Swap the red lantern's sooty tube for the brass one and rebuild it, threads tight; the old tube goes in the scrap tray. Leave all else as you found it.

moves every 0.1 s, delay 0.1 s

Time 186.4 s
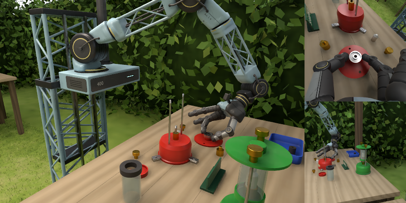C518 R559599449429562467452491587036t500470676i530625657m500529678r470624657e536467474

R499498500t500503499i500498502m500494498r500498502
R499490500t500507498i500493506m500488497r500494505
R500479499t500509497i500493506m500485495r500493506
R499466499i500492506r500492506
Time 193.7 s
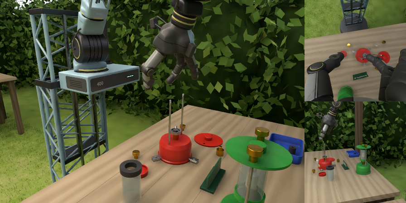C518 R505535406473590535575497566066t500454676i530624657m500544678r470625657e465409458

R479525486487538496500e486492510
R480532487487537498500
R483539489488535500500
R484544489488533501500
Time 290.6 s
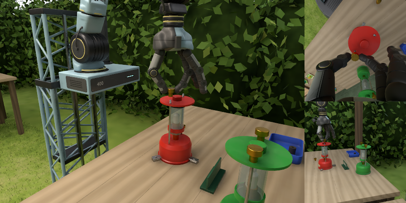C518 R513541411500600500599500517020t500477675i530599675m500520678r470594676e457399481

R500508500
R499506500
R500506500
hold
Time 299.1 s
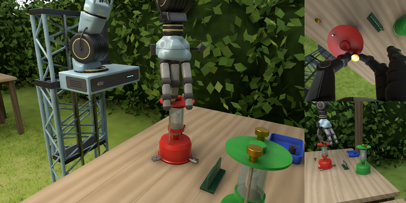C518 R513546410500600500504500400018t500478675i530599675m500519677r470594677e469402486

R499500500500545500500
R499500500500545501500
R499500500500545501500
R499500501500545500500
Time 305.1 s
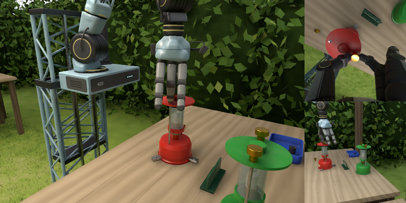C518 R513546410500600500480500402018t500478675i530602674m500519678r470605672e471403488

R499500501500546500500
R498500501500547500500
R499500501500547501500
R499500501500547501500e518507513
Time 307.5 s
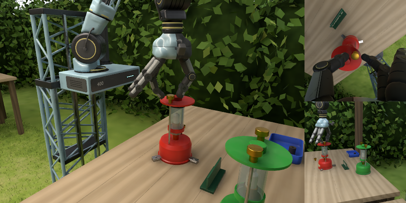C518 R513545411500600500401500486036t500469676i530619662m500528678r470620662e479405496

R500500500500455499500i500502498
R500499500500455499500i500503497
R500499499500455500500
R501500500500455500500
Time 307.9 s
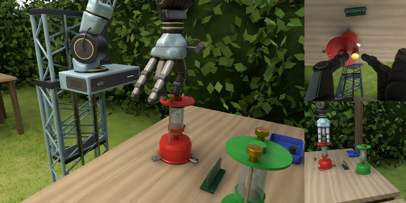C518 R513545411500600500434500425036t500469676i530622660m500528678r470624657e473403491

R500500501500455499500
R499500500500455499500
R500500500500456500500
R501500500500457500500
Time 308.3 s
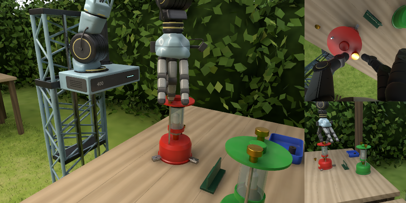C518 R513545411500600500506500400036t500469676i530622659m500528678r470624657e468402487

R500500500501457500500e495499495
R499500500501457500500
R500500501500457500500
R500501501500457499500
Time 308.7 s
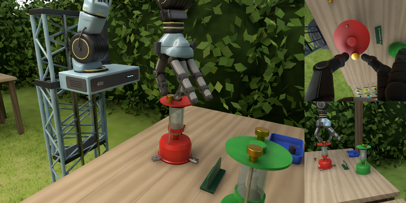C518 R513545411499600500567500425036t500469676i530622659m500528678r470624657e465401484

R499502500500457499500i500502498
R500503500500457500500t500503500m500496500
R500503500500457500500t500505500m500495500
R500503500500463500500i500503497m500495500
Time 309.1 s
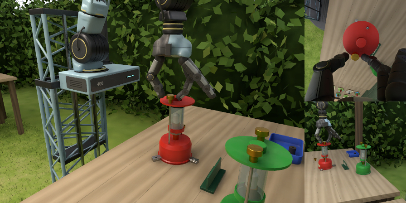C518 R513546411500600499598500482034t500470676i530622660m500527678r470624657e462401482

R500502500500479500500t500504500m500495500
Rt500504500m500495500
Rt500504500m500495500
Rt500499500m500499500
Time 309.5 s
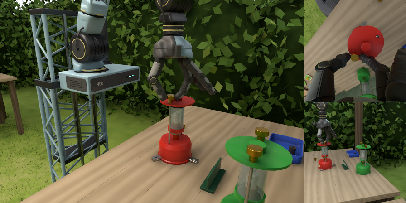C518 R513546411500600499598500518023t500475676i530621660m500521678r470624657e461401480

R500500500501506500500t500508497i500502498m500487495r500498502
R500500500500522500500t500519492i500499501m500471486r500494505
R500500500500537500500t500529487i500496503m500459477r500493506
R500499500500543500500i500493505r500492506
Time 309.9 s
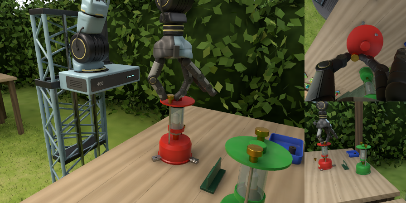C518 R513547411500600500600500503020t500476675i530619662m500519677r470622659e462401480

R500499500500544500500i500492506r500492506e509501508
R500499500500543500500i500492505m500459478r500492506
R500499500500543501500i500492505m500459477r500492505
R499499500500543501500i500493505r500492505
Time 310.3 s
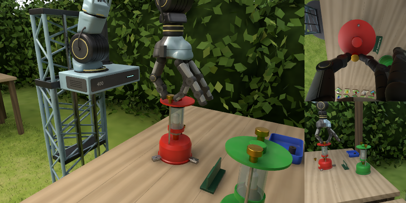C518 R513547411500600500581500441018t500477675i530611668m500519677r470613667e465401483

R499499500500544501500i500492505r500492505
R499499500500545500500i500495503r500492505
R499499500500545500500i500501499
R499499500500545501500i500500499
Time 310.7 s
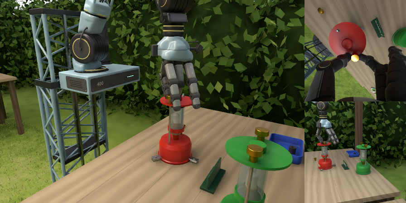C518 R513547410500600500526500403018t500477675i530601674m500519677r470603673e468402486

R499499500500545501500e513503510
R499499501500545501500i500496502
R499499501500545500500i500494503
R499499501500546500500
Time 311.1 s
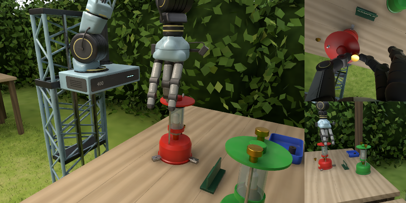C518 R513547410500600500466500406018t500478675i530601673m500519677r470599675e474403489

R499499501500547500500
R499499501500547501500
R499499501500547501500e519508514
R499500501500548500500
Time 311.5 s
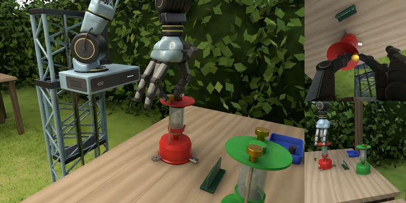C518 R513547410500600500413500451018t500478675i530596676m500519677r470599675e479405494

R500499502500549500500t500525489i500498500m500461479
R500499502500549500500t500512495i500499500m500480492
R500500502500549500500t500500499i500501500m500499500
R500500501500538500500t500499500m500501500
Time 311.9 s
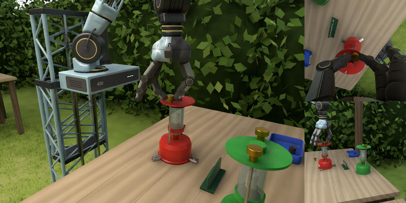C518 R513547410500600500405500531019t500477675i530594676m500519677r470599675e488409501

R501500501501518500500
Rt500500499
Rt500499500m500500499
Rt500495500i500503498m500505499r500503498
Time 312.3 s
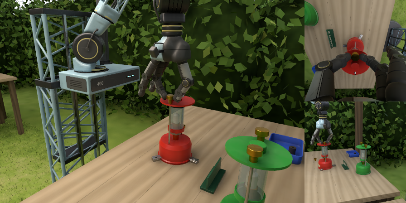C518 R513547411501600501422500562023t500475675i530596676m500522678r470599675e493412504

Rt500494501i500515491m500507500r500514492
Ri500517490r500519487
R499498500500488500500t500498501i500516490m500503501r500516488
R499495500500467500500i500514490r500510492
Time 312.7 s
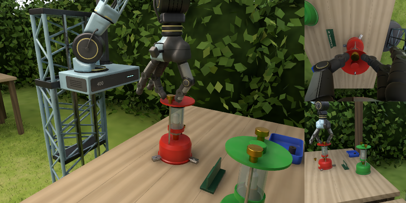C518 R513547411501600501421500562034t500470676i530608669m500528677r470612667e493412504

R499494499500453500500i500511491
R500496499500450500500m500499500r500509493e478489487
R501499500500451500500i500504497e481491488
R501500500500452499500r500503497
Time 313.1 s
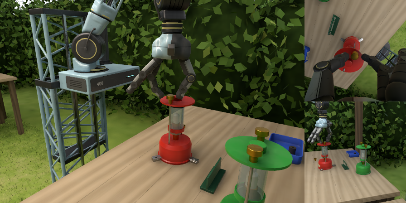C518 R513545411500600501400500505036t500469676i530622659m500529678r470621660e484407499

R500499499500453499500i500501499
R500499499500453499500r500503497
R501500500500453500500r500504496
R500500500500454500500
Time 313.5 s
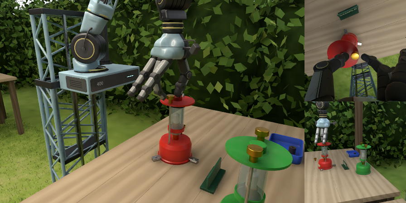C518 R513545410500600500423500436035t500470676i530624657m500528678r470621660e476404493

R500500500500455500500
R499500501501455499500
R500500501501455499500
R500499500500456500500
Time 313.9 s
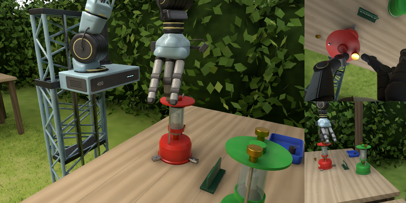C518 R513545411499600500474500403035t500470676i530625657m500528678r470622660e470402488

R500499500500456500500
R501500500500455499500e494499495
R500500500500456499500
R500500501500457500500
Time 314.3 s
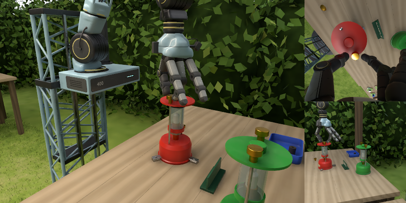C518 R513545410500600500549500413035t500470676i530625657m500528678r470622660e466401485

R499501500500457500500
R500502500501457500500
R500503500501457500500t500503500m500497500r500503497
R500503501500457499500t500506500m500495500
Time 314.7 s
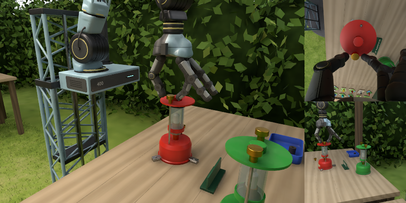C518 R513545411499600500592500461035t500470676i530625657m500528678r470622660e463401483

R500503501500459499500m500495500
R500501500500474500500t500506500m500495500
R500501500500491500500t500506500m500495500
R500500500t500501500m500495500
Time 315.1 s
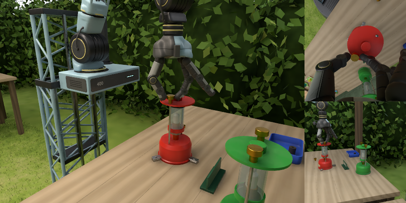C518 R513546411500600500599500514026t500474676i530625657m500523678r470621660e461401480

R500500500500500500500t500505498m500495498
R500501500500502500500t500516494i500495504m500478491r500501499
R500500500500517500500t500526488i500493506m500464481r500497502
R500500500500534500500t500530486i500492506m500459477r500494505
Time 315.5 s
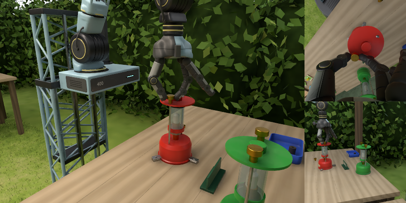C518 R513547411500600499599500516020t500477676i530623658m500520678r470620661e461401480

R501500499500542500500i500492506m500458476r500494505
R501499499500543501500i500492506m500458477r500495503
R500499499500543501500i500492505r500496503e510502508
R500499499500543500500i500492505r500496503
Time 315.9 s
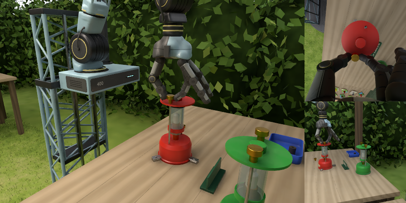C518 R513547411500600500592500460018t500478675i530614665m500520677r470611668e464401482

R500499500499543500500i500492505m500459477r500495503
R499499499500544501500i500492505r500498501
R499499499500544501500i500492504
R499499500500545501500i500491504r500497501
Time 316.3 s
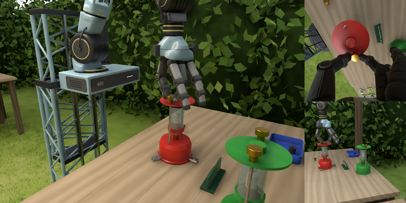C518 R513547411500600500554500416018t500478675i530605671m500520677r470606671e468402485

R499499500500545500500
R499499500500545500500i500496502r500495503e512503510
R499499500500545501500r500494503
R499500500500545501500
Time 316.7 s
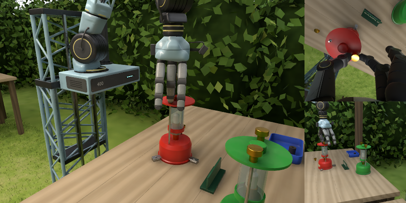C518 R513547410500600500480500402018t500478675i530595675m500520677r470603673e472403489

R499500500500546500500
R499500501500546500500r500497501
R499500501500547501500
R499499501500547501500r500497501
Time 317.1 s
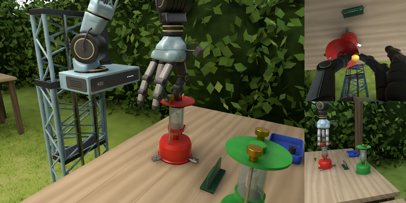C518 R513547410500600500422500438018t500478675i530594676m500520677r470597675e478405493

R499500501500547500500e519508515
R499500502500548500500
R499500502500549501500
R499500502500549501500
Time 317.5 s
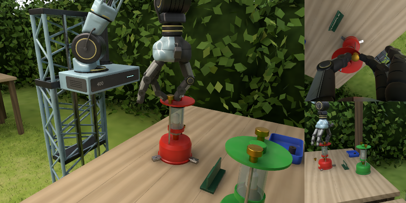C518 R513547410501600500400501497018t500478675i530594676m500520677r470595676e486408499

R500500502500549500500
R500500502500550500500
R500500502500550500500t500520492m500469486
R501500502500549500500t500506498m500490497
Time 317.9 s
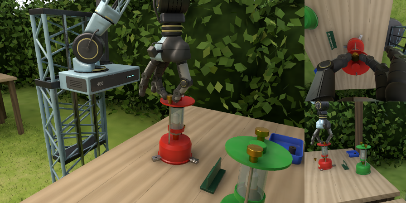C518 R513547410501600500432500573018t500478675i530594676m500520677r470595676e496415506

R501500502501545500500t500499500m500500501
R501500501501528500500m500501500
R501501500500510501500t500500499
Rm500501499
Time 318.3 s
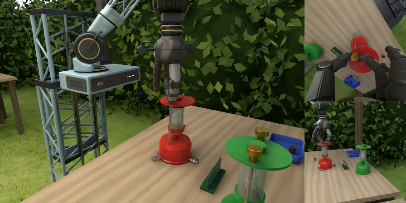C518 R513547411501600500487500599023t500475676i530594676m500521678r470595676e506422512

R500500501t500498499m500503499
Rt500496500m500504500
Rm500503500
R500498500i500502499r500502499e502502501
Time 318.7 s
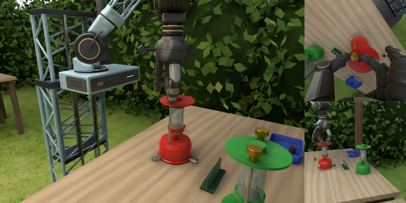C518 R513547411500600500488500599027t500473675i530594676m500524678r470595676e507423513

R500489499500499500500t500498500i500514492m500503500r500515492e505505507
R500479501500495500500i500520489r500517491e503504513
R502472507500481500500i500518490r500516490e486490513
R504470513500466500500t500499500i500513492r500515490e467475511
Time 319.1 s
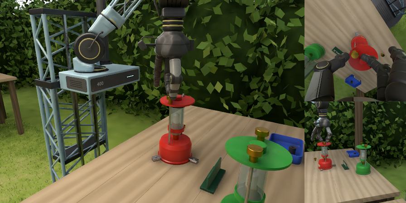C518 R513543411500600500487500599032t500471676i530602672m500526678r470603672e508424516

R506475520500457500500i500511492r500513491e457469509
R508482526500453500500i500507494r500509493e453469508
R510488530501452500500i500504496e453472505
R511493532501453500500i500504497r500502498
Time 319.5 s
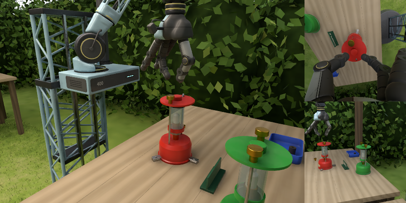C518 R515532418500600500438501578034t500470676i530621660m500528678r470621660e490412521

R512497533500453500500i500505496
R512500534500453500500i500503497r500501499
R511504534501453500500r500503497
R511507533501454500500i500501499
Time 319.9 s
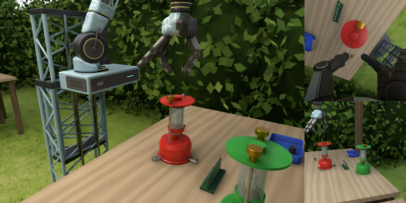C518 R520529432500600500401500517034t500470676i530625657m500528678r470622659e471402521

R512510534501454500500
R512513535500454499500
R511517533500454499500
R510520532501455500500
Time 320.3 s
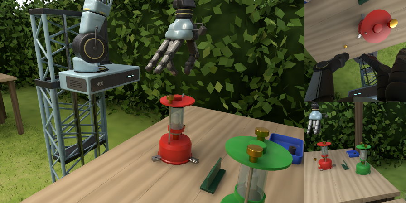C518 R526534449500600500420500440034t500470676i530623658m500528678r470622659e460398516

R511524531501456500500
R510528530501456499500
R509533527501457499500
R507539523501459500500
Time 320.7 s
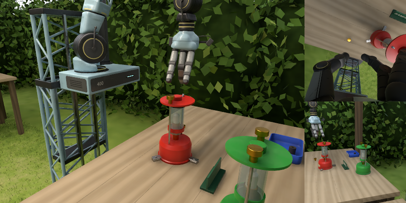C518 R531545463499600500477500403034t500470676i530623658m500528678r470622659e462398515

R506545518501463500500
R505550513501469499500e540516498
R501553506501479499500
R500554501500490499500
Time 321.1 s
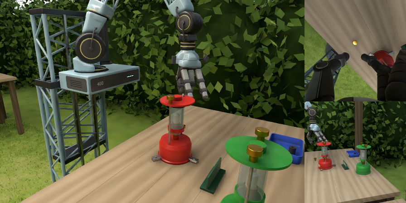C518 R534564471499600500533500406034t500470676i530623658m500528678r470622659e477404515

R500551499500497499500
R499545499
R499534499
R499523499
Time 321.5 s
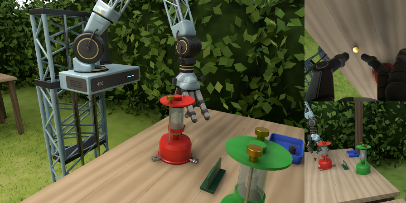C518 R534586472499600500543500410034t500470676i530623658m500528678r470622659e496414509

R499513499
R499508499
hold
hold
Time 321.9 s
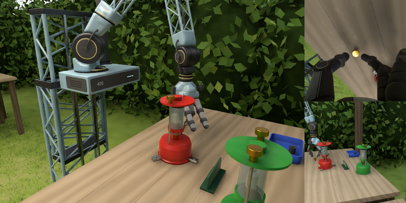C518 R534593472499600500542500409034t500470676i530623658m500528678r470622659e502418505

hold
hold
hold
R500505499
R500510499500500499500
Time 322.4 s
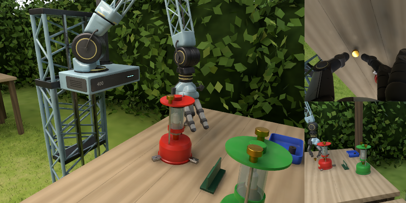C518 R534593472500600500542500409034t500470676i530623658m500528678r470622659e502418505

R500512499
R499510499t500501500i500501499m500499500r500503498
R500507500t500504500m500496500
R500505500
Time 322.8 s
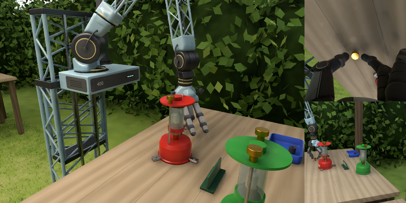C518 R534598471500600500542500409034t500470676i530623658m500528678r470623659e505421501

Rt500504500i500502498m500496500
Rt500504500m500496500
Rt500504500m500496500
Rt500504500m500496500
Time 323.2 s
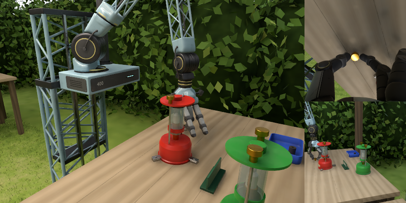C518 R534599471500600500542500409025t500475676i530622659m500523678r470624657e506422500

Rt500501500m500498500
Rt500505498i500500499m500492497r500496504
R500499500t500509496i500496503m500485494r500493506
R500491500500495500500t500510496i500493506m500483493r500493506
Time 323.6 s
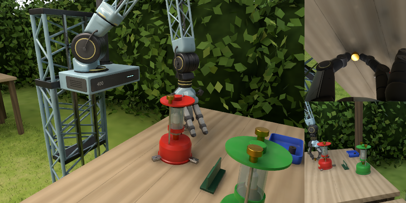C518 R534599471500600500542500409022t500476676i530621660m500521678r470624657e506422500

R500480498500489500500t500510497i500494505m500483494r500492506
R499469494500480500500i500495503r500492506
R498462491500471500500t500510497i500496503r500492506
R498459487500465500500i500498501r500492505
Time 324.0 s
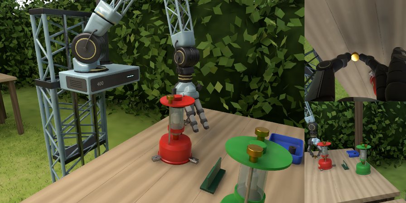C518 R534591470500600500557500418020t500477675i530611668m500520677r470614665e499416502

R497458484500462500500r500492505
R497459482501462500500r500493504
R496460481501462501500i500496502r500493504
R496461480500461501500i500494503r500494503
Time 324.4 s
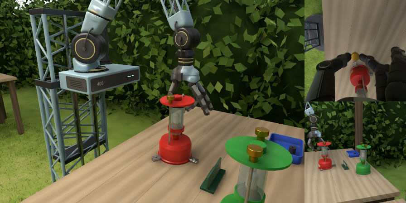C518 R533573464501600500592499461020t500477675i530608670m500520677r470605672e481406498

R497462479500460500500i500494503r500495502
R497463479500460500500i500494503r500496502
R496464478500460500500i500494503r500496502
R496466479500460500500
